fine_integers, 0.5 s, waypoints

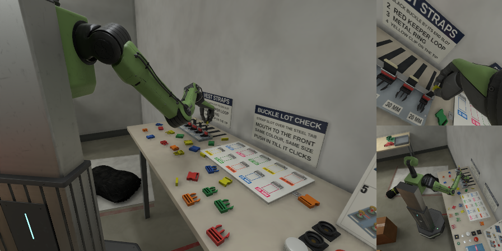R 556 -475 113, 1 -6 -100, 56 -82 6, 3, tips 15 36 124, 24 54 125, 6 54 125, -10 43 56. Base. Camera -516 -465 439, 94 9 -32, 10 -99 1
55592,-47453,11288,29443,9093,-76,325,1469,3599,12415,2415,5433,12517,583,5416,12517,-992,4324,5559,0,0,0

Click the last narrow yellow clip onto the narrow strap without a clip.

55613,-47462,9402,29562,9131,-96,0,1784,5734,11555,2114,4378,12146,522,4336,11944,-991,4328,5551,-10,0,3
